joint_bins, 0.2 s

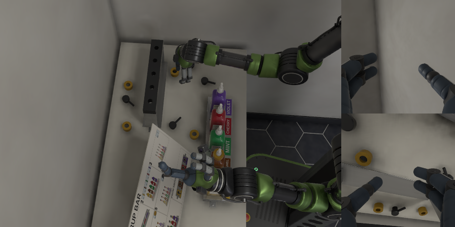R joints -3 14 78 -28 -66 -115, 609 -222 125, 8 14 -99, -60 80 7, 48, tips 0 -33 146, 12 32 147, -12 31 146. L joints 15 -18 142 0 -12 0, 462 323 691, 45 12 88, 85 23 -47, 63, tips 0 41 146, 12 -40 147, -12 -40 146. Torso joints 793. Base. Camera 393 579 1548, 13 -39 -91, -96 -29 -1

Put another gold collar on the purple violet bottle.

139 145 88 120 149 142 96 128 128 128 128 128 128 128 128 128 128 128 128 128 128 128 128 128 128 128 128 128 128 128 128 128 128 128 128 128
